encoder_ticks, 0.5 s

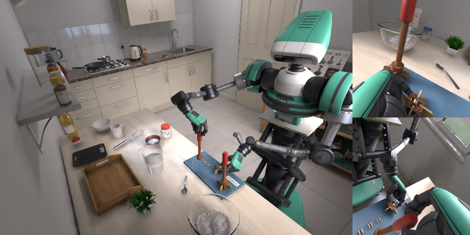R joints 65 42 -43 77 100 -107 -81, 492 -227 254, 0 -1 -100, -40 92 -1, 19, tips 15 30 124, 24 64 125, 6 63 125, -10 40 58, -21 40 52. L joints 17 7 -66 93 -41 -67 136, 437 -115 38, 52 -56 -65, -74 -67 -1, 20, tips 15 -23 124, 14 -72 125, 6 -45 63, -10 -43 56, -22 -41 51. Torso joints 292. Base. Camera 1086 430 855, -49 -72 -49, -79 60 -8
2788,2528,1559,2920,3184,835,1128,19,15,30,124,24,64,125,6,63,125,-10,40,58,-21,40,52,2243,2124,1301,3102,1577,1281,3593,20,15,-23,124,14,-72,125,6,-45,63,-10,-43,56,-22,-41,51,292,0,0,2048

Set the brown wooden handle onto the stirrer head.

2981,2447,1256,2881,3320,751,834,4,17,49,118,22,53,122,6,54,121,-10,41,56,-21,41,52,2243,2124,1302,3097,1579,1284,3595,5,19,-63,107,22,-30,106,6,-45,63,-10,-43,56,-21,-41,51,292,0,0,2048
